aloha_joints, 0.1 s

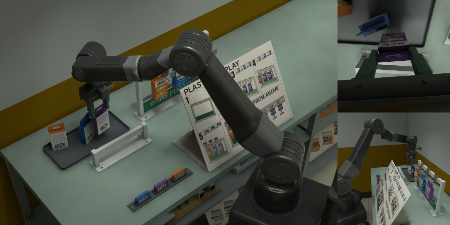R joints -11 48 55 0 77 -157, 691 59 141, 0 0 -100, -20 -98 0, 54. Torso joints 413. Base. Camera -204 1121 1363, 37 -64 -67, -87 -49 -2
[-0.198, 0.846, 0.954, -0.002, 1.340, -2.744, 0.50, 0.413, 0.000, 0.000, 0.000]

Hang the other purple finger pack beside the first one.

[-0.187, 0.786, 0.897, -0.002, 1.458, -2.580, 0.44, 0.413, 0.000, 0.000, 0.000]
